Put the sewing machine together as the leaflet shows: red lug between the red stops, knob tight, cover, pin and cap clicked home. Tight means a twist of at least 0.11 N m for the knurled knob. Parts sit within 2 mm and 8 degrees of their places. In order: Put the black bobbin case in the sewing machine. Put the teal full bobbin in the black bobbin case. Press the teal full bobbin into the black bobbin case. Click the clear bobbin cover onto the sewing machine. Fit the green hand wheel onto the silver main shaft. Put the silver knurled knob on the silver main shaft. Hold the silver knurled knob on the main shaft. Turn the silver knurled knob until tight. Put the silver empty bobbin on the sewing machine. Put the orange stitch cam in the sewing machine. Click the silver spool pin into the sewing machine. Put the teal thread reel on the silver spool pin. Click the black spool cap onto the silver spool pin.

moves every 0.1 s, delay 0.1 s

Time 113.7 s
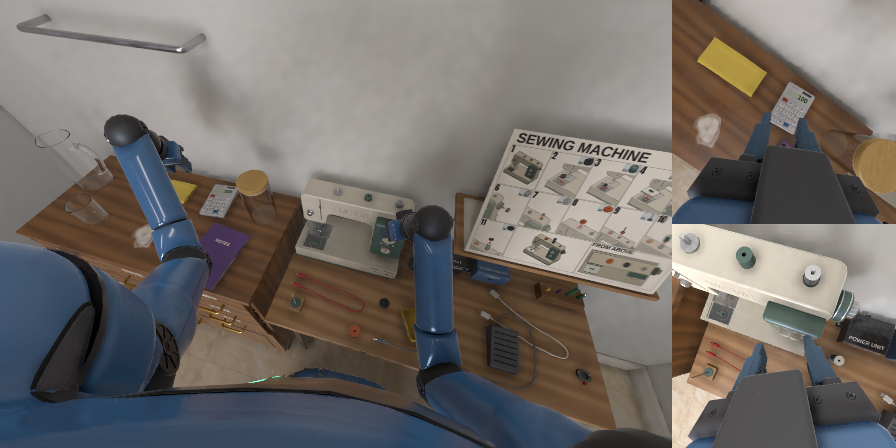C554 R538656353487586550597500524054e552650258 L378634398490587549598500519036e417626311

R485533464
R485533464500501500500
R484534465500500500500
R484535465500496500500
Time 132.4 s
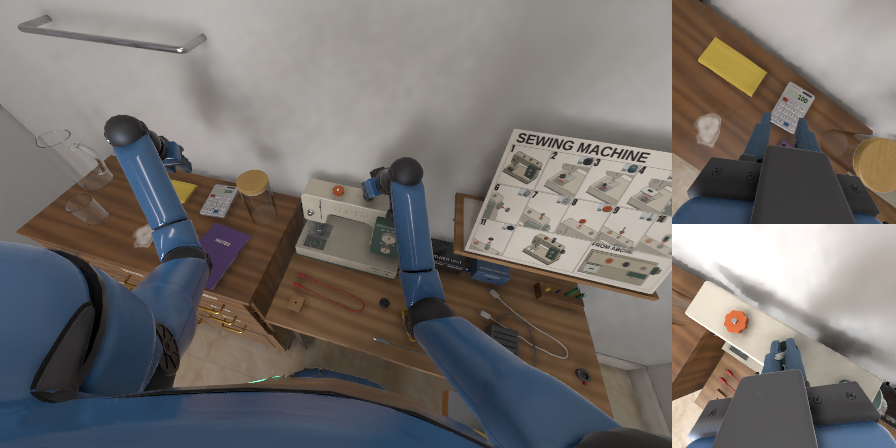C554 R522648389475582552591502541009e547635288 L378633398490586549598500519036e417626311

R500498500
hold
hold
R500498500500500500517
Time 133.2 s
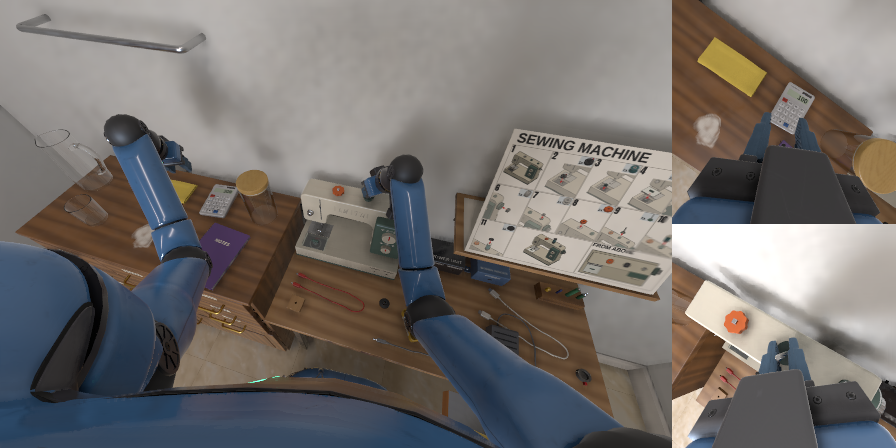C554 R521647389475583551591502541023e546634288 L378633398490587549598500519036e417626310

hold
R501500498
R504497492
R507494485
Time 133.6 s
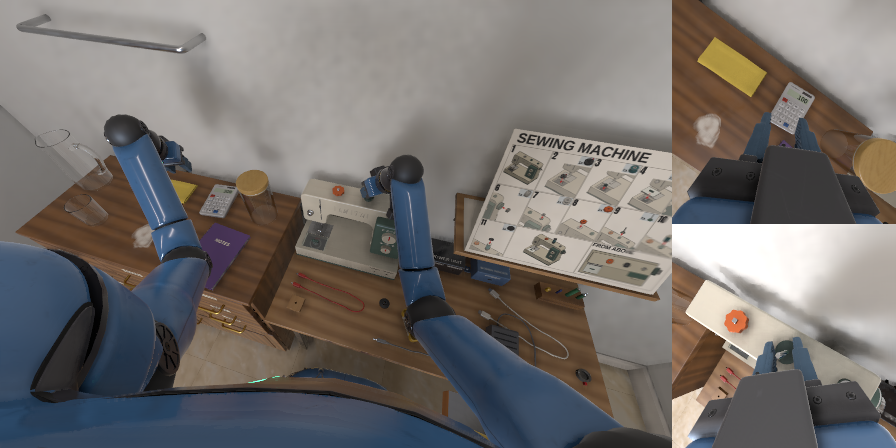C554 R522647388475583551591502541026e546635288 L378634398490587549598500519036e417626310

R510492478
R512492473
R514498467500502500500
R515507461500504500520
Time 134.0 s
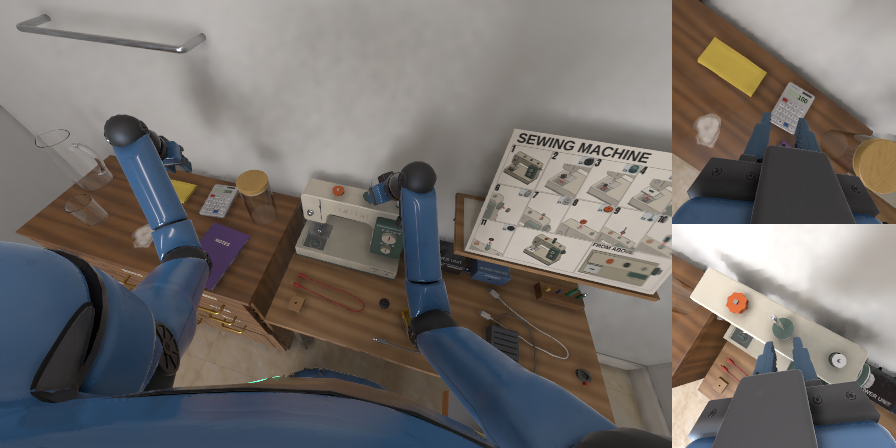C554 R527644378475582551591502541026e548638283 L378634398490587549598500519036e417626310

R515516457499505499500
R516521457499506499500
R518526460499508500500
R520530464499509500500
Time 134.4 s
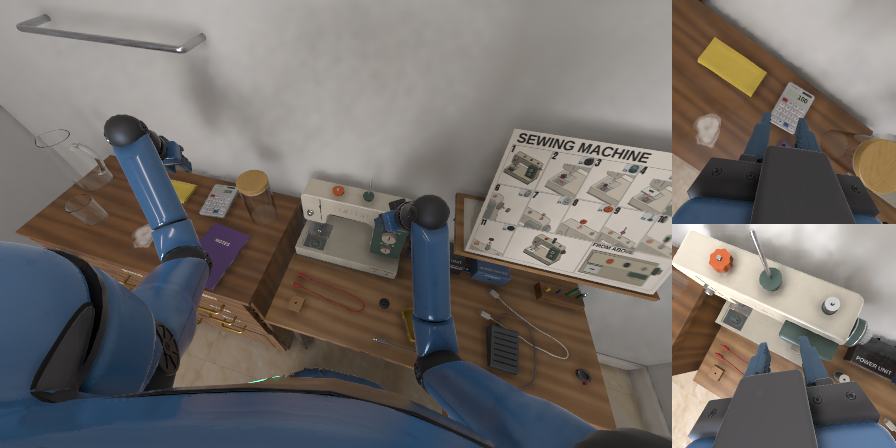C554 R533650362480583552594501534043e551647266 L378634398490587549598500519036e417626310

R523534469499510500500
R526537474499511499500
R529538480500511499500
R530538485500510499500
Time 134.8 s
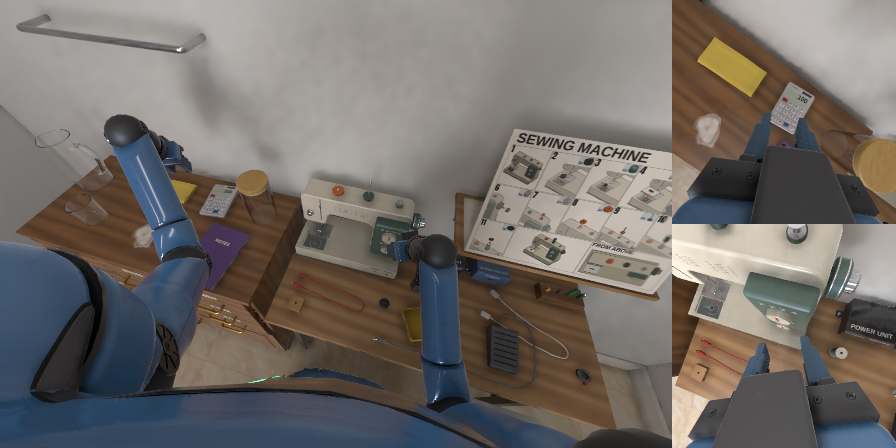C554 R544667347489583554598501518046e554652246 L378633398490587549598500519036e417626311

R533538489499510500500
R536537492499510500500
R538535495499509499500
R539533498500508499500
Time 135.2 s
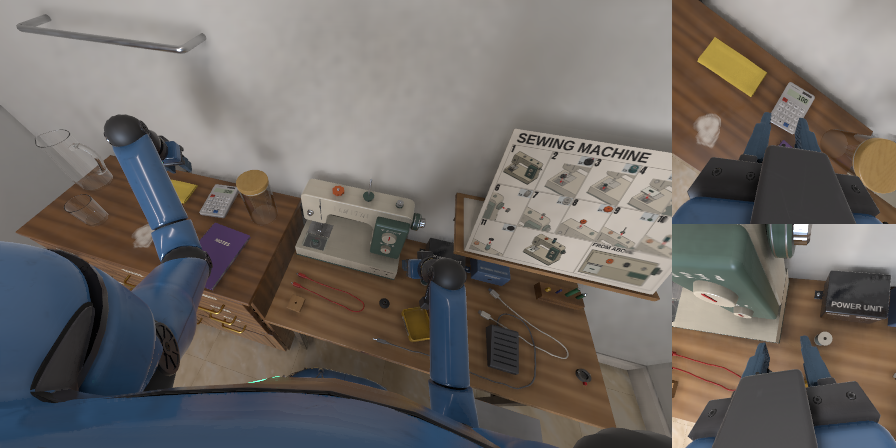C554 R560683343497584554600501503046e554653235 L378634398490587549598500519036e417626310

R536531499500507499500
R532528500500507499500
R525520501500505499500
R517512500500503500500
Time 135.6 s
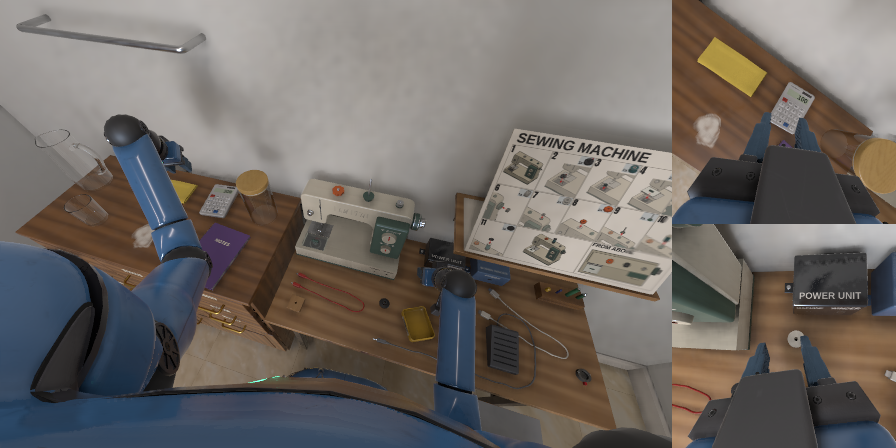C554 R575696343504584554600500492046e554653234 L378634398490587549598500519036e417626310

R508505500500502500500
hold
hold
hold
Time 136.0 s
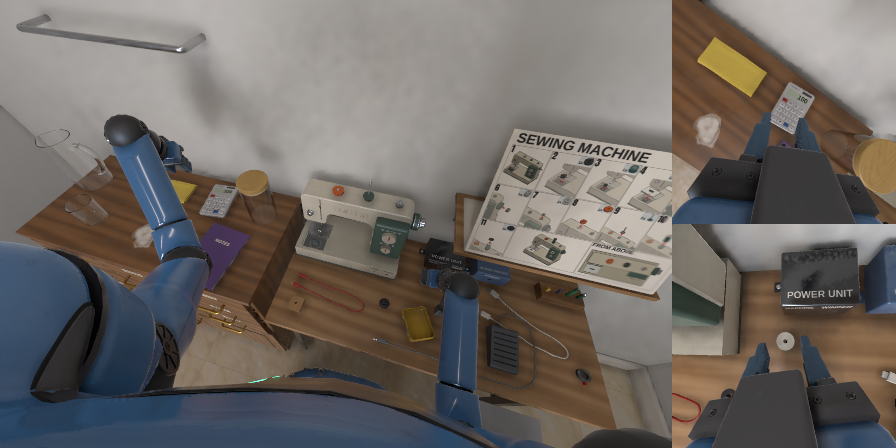C554 R578699343505584554600500490046e554653234 L378634398490587549598500519036e417626310

R500500500
R500504501
R500511503
R500518506
R500522507499500500500
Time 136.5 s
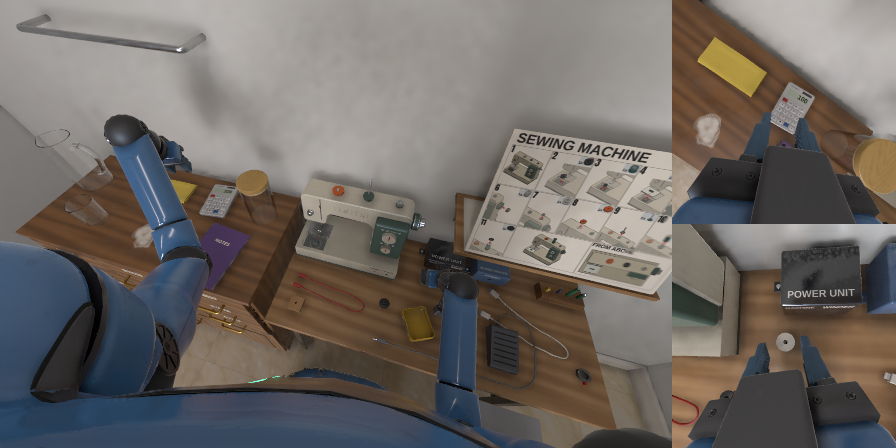C554 R578701344505584554600500490046e555653235 L378634398490587549598500519036e417626310

R501521506
R501517504
R500513504
R500511503
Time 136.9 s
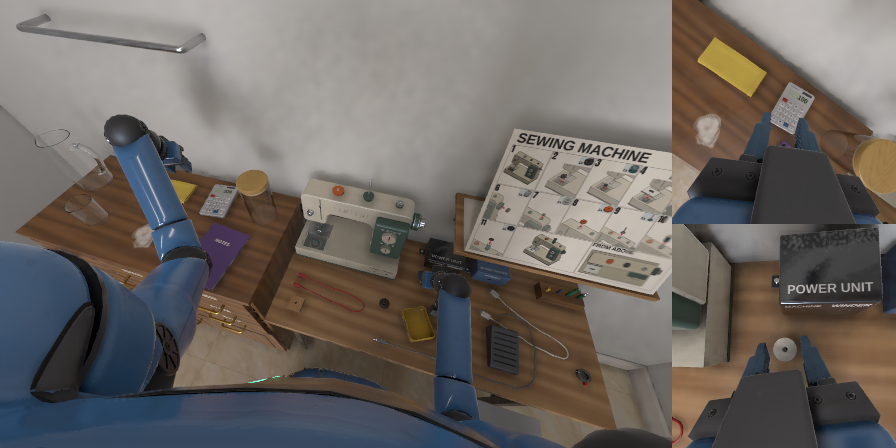C554 R578710346505585553600500490046e555653238 L378634398490587549598500519036e417626310

R500508502
hold
hold
hold
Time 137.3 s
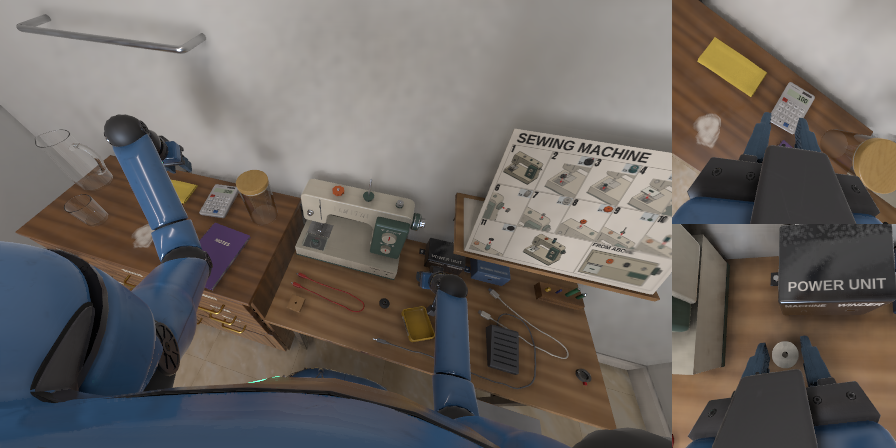C554 R578713348505585553600500490046e556653240 L378634398490587549598500519036e417626310

R500500499500500500460
R500500499500500500460
R501500500500500500460
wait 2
R500500500500500500464
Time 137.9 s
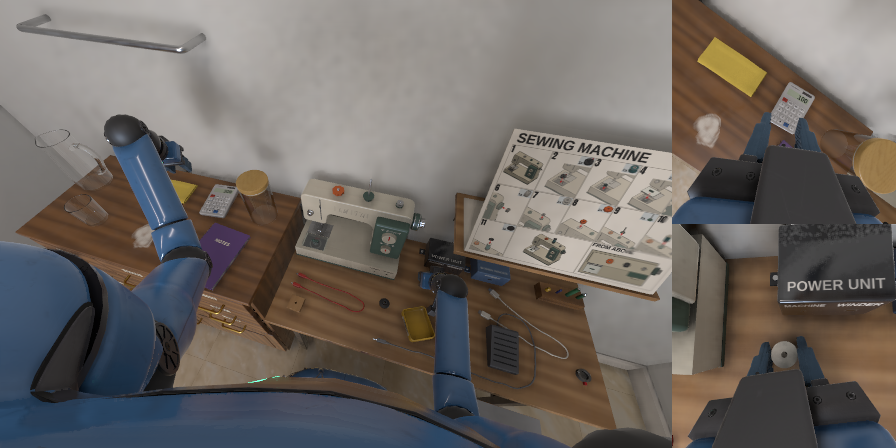C554 R578713348505585553600500490030e556653240 L378634398490587549598500519036e417626310

R499500499
hold
hold
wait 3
R499490500
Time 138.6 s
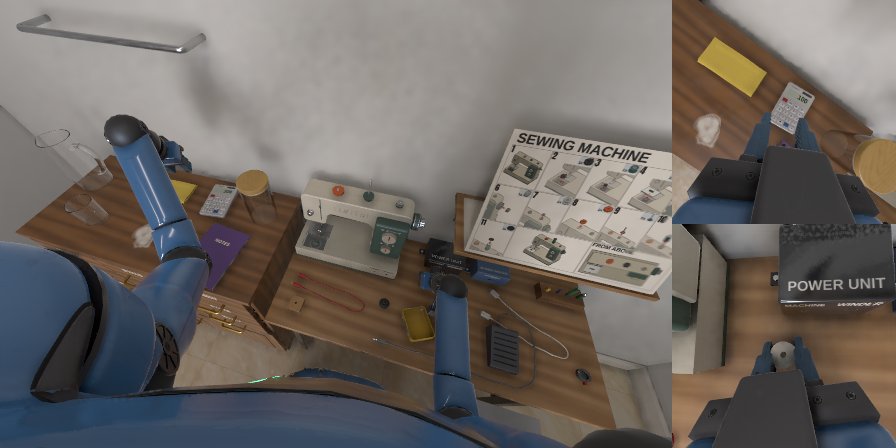C554 R578713348505585553600500490029e556653239 L378634398490587549598500519036e417626310

R496478500
R487467500500499500500
R477461499500498500500
R469458499500497500500
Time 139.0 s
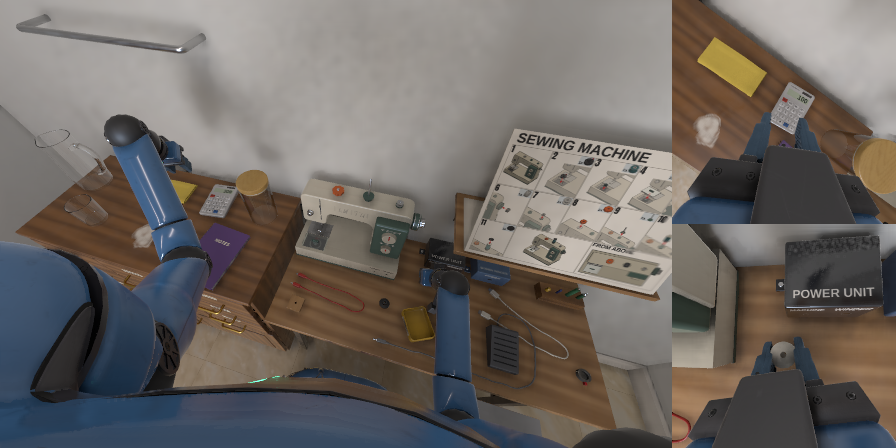C554 R576707347505585553600500490029e555653238 L378634398490587549598500519036e417626310

R466458499
R466458501500498500500
R466457503500497500500
R467456505500497501500
